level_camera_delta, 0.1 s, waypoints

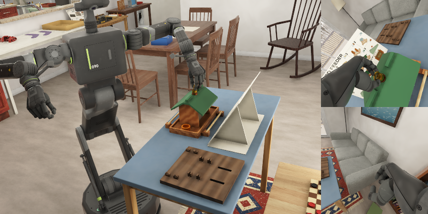R -454 520 1029, 41 91 -1, 15 -8 -98, 11, tips 18 29 107, 18 65 108, 7 44 74, -10 40 66, -21 39 60. L 141 641 1524, -1 100 1, -46 -2 89, 18, tips 15 -30 125, 24 -65 126, 6 -62 125, -10 -40 66, -21 -40 60. Base. Camera 860, -3 44 90, 100 8 0

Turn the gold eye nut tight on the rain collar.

R500500501500499500501t500500500i500500501m500500500r500499500l500500499 L502499498499539499497t499499500i499505499m500500500r500500500l500500500 B500500500
